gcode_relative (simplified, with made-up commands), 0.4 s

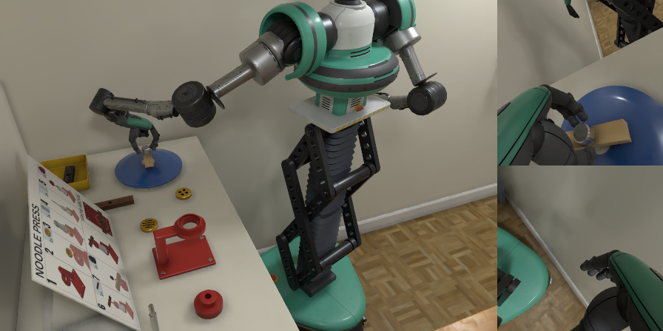R 134 -198 820, -42 -1 -91, 91 3 -42, 96, tips 15 -12 123, 21 106 124, 4 106 125, -13 107 122, -28 104 102. L 343 522 967, -1 1 -100, 4 100 1, 35, tips 15 -23 124, 23 -73 126, 6 -73 125, -10 -41 60, -22 -40 54. Base. Camera -757 959 1711, 63 -51 -58, -62 -79 1

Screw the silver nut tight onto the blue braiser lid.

T2 G91 G1 X-1.3 Y-0.4 Z0.0 A0.5 B0.2 C44.5 S35.0
T2 M100 (ring) 0.1 -0.2 1.0
T2 M100 (little) -0.5 -0.1 1.0
